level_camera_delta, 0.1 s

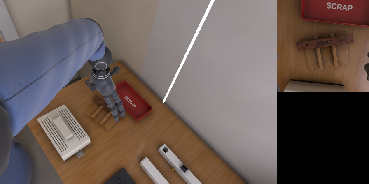R -41 690 449, 5 100 6, 70 1 -71, 152, tips 0 -104 169, 15 103 171, -15 103 171. Base. Camera 784, 13 80 59, 99 -15 0

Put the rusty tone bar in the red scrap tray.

R514510513495481504500t500500500i500501499m500501499 B500500500
